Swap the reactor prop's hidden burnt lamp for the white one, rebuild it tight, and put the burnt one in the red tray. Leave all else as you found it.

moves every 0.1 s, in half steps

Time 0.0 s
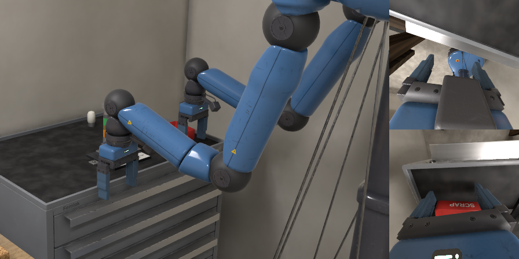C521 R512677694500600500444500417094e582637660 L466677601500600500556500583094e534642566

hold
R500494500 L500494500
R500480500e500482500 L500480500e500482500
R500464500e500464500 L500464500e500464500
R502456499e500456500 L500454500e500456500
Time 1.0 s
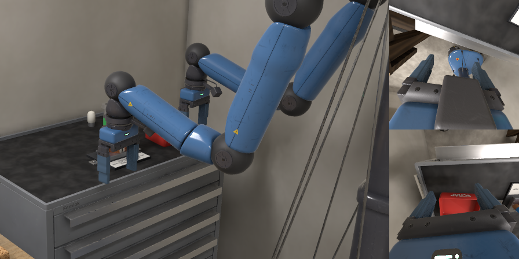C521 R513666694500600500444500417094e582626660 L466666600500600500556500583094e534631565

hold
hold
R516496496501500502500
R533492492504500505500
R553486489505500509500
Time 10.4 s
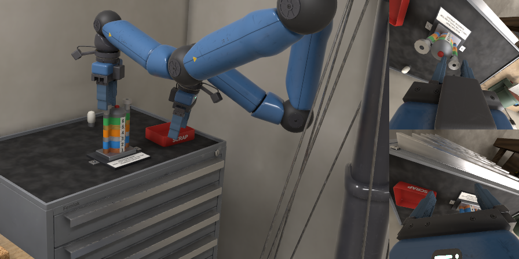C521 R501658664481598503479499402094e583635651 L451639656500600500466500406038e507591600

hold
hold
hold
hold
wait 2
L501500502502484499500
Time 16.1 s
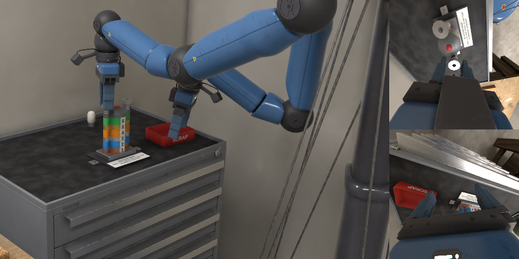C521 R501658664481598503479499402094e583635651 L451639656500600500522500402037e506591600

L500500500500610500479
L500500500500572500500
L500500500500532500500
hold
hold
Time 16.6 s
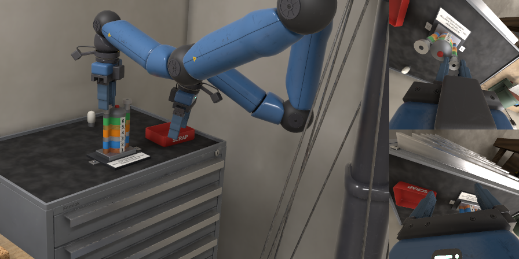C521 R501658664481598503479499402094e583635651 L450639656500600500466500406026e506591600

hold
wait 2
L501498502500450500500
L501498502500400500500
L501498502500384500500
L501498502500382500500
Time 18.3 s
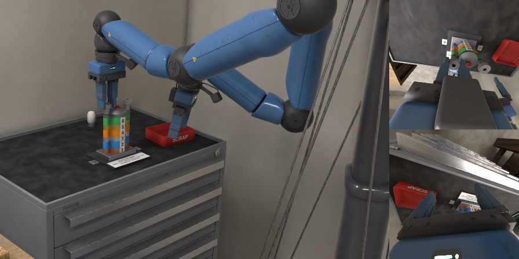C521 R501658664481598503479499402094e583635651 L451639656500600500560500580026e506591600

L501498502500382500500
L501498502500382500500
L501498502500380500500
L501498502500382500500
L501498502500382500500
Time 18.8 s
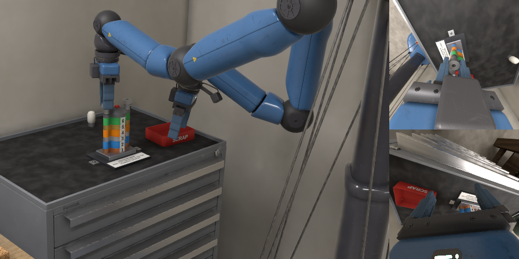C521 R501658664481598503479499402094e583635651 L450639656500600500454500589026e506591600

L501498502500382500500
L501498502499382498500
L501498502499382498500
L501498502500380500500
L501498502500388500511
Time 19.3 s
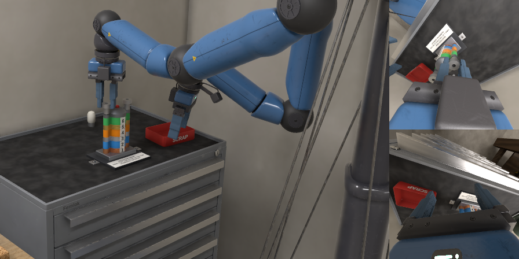C521 R501658664481598503479499402094e583635651 L451639656500600500400500509026e506591600

L501498502500428500500
L501498502500478500500
L501498502500540500500
L502500499500592500500
L501500497500614500500
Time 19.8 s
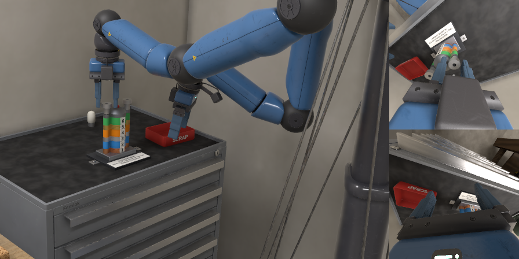C521 R501658664481598503479499402094e583635651 L451639657500600500400500500037e506591600

L499500498502618499500
L499500498502620499500
L500500500500620500500
L500500500500618500500
L500500500500618500500
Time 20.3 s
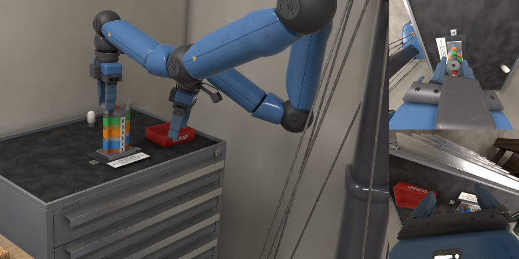C521 R501658664481598503479499402094e583635651 L451639656500600500447500585037e506591600

L502498499500618500500
L502498499500618500500
L500500500500618500500
L500502500500618500500
L500500500500618500500
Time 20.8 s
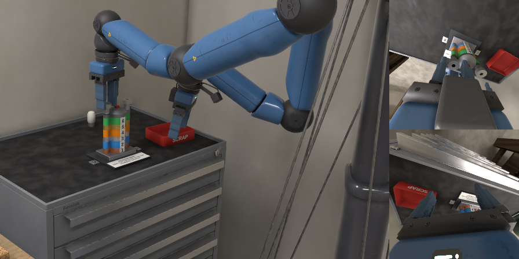C521 R501658664481598503479499402094e583635651 L451639656500600500562500578037e506591600

L500500500500618500500
L502498499500618500500
L502498499500618500500
L500500500500618500500
L500500500500620500500
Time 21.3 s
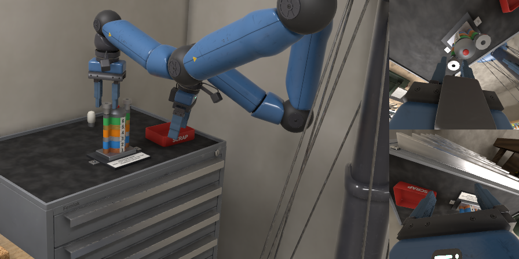C521 R501658664481598503479499402094e583635651 L451639656500600500599500489037e506591600

L500500500500618500500
L500500500500618500500
L500500500500618500500
L502500499500618500500
L502500499500618500500
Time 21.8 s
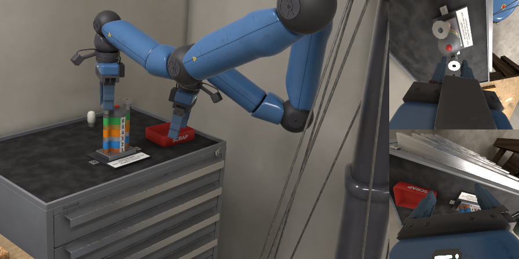C521 R501658664481598503479499402094e583635651 L451639656500600500533500406037e506591600

L500500500500612500479
L500498500500572500500
L500498500500530500500
hold
hold
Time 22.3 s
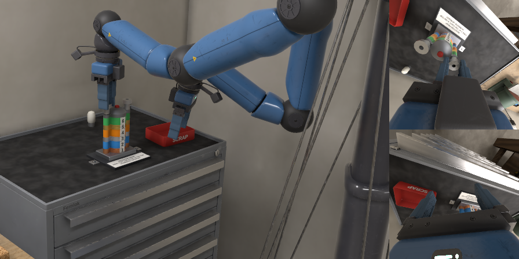C521 R501658664481598503479499402094e583635651 L451639656500600500466500406027e506591600

hold
hold
L501500502500450500500
L501500502500400500500
L500500500500384500500
L500498500500382500500
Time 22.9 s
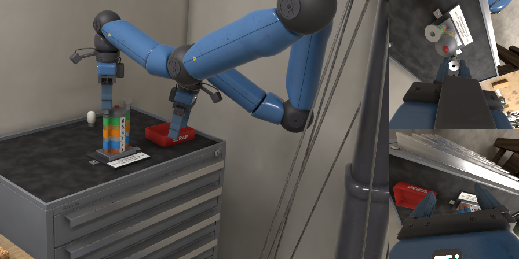C521 R501658664481598503479499402094e583635651 L451639656500600500524500403027e506591600

L500498500500382500500
L500498500500382500500
L500498500500380500500
L500498500500382500500
L500498500500382500500
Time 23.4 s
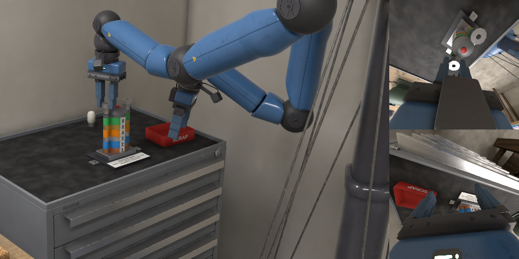C521 R501658664481598503479499402094e583635651 L451639656500600500598500480027e506591600

L500498500500382500500
L500498500500382500500
L503498501500380500500
L503498501500380500500
L503498501499382498500
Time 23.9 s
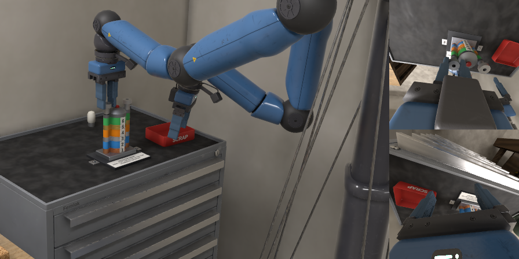C521 R501658664481598503479499402094e583635651 L450639656500600500569500573027e506591600

L503498501499382498500
L503498501500382500500
L503498501500382500500
L503498501500382500500
L503498501500382500500
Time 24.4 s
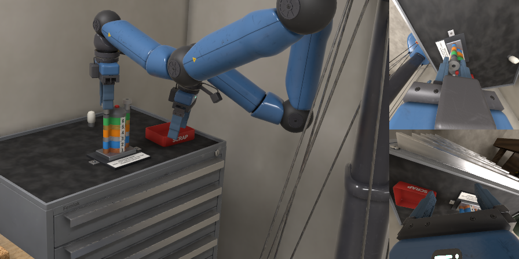C521 R501658664481598503479499402094e583635651 L450639656500600500454500589027e506591600

L503498501499382498500
L501498502499382498500
L501498502499382498500
L501498502500382500500
L501498502500388500511
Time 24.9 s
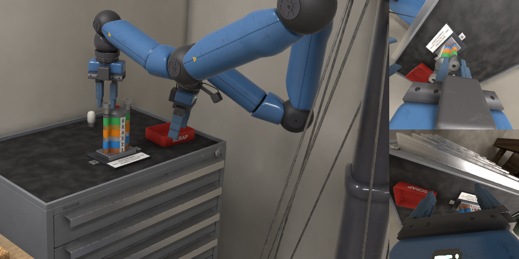C521 R501658664481598503479499402094e583635651 L451639656500600500400500498027e506591600

L501498502500426500500
L501498502500478500500
L501500502500542500500
L500500500500592500500
L502500499500614500500
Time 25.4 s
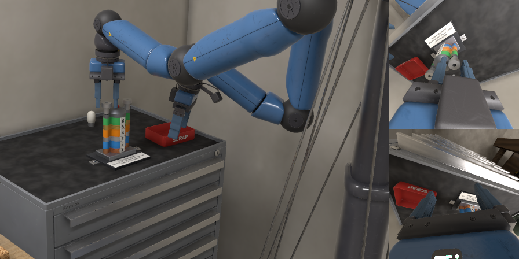C521 R501658664481598503479499402094e583635651 L451639657500600500400500500038e506591600

L501500497500618500500
L499500498500618500500
L500500500500618500500
L500500500500618500500
L502500499500618500500
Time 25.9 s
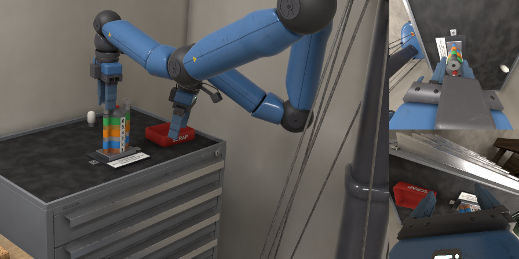C521 R501658664481598503479499402094e583635651 L451639656500600500447500585038e506591600

L500500500500618500500
L500500500500618500500
L500498500500620500500
L502498499500618500500
L502500499500618500500
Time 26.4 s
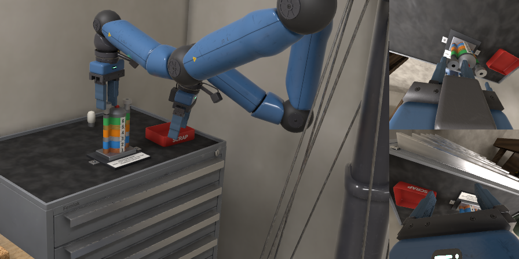C521 R501658664481598503479499402094e583635651 L451639656500600500562500578038e506591600

L500500500500618500500
L500500500500618500500
L500500500500618500500
L500500500500618500500
L500498500500618500500
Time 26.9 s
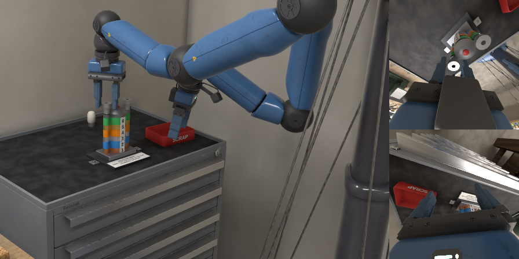C521 R501658664481598503479499402094e583635651 L451639656501600500599499489038e506591600

L500498500501620502500
L500500500501618502500
L502500499500618500500
L502500499500618500500
L500500500500618500500
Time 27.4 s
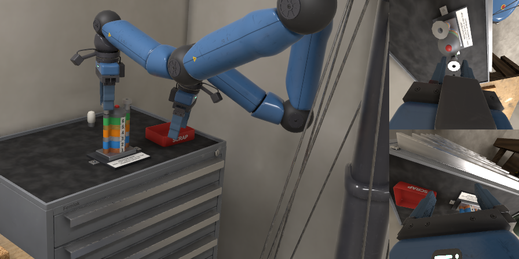C521 R501658664481598503479499402094e583635651 L451639656500600500522500402038e506591600

L500500500500610500478
L500498500500574500500
L500498500500532500500
hold
hold
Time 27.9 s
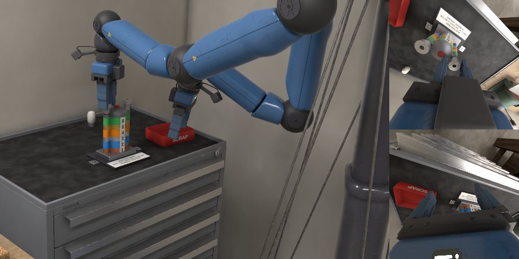C521 R501658664481598503479499402094e583635651 L450639656500600500466500406028e506591600

hold
hold
hold
hold
L501500502500450500500
L501500502500400500500
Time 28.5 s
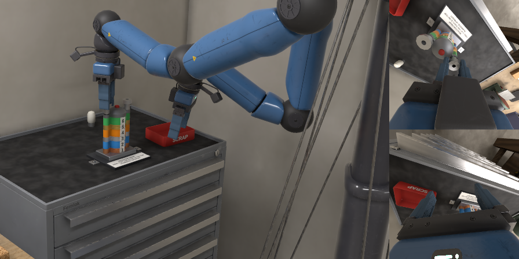C521 R501658664481598503479499402094e583635651 L450639656500600500492500400027e506591600

L501500502500384500500
L501500502500382500500
L501500502500382500500
L501500502500382500500
L501500502500382500500
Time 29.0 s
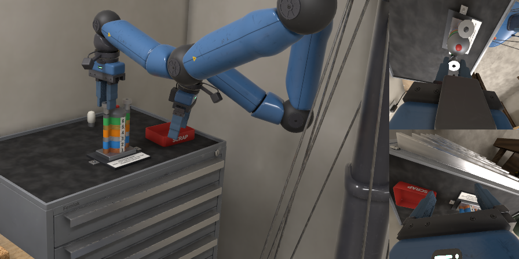C521 R501658664481598503479499402094e583635651 L451639656500600500580500439027e506591600

L501500502500382500500
L501500502500380500500
L501500502500380500500
L501500502500382500500
L501500502500382500500
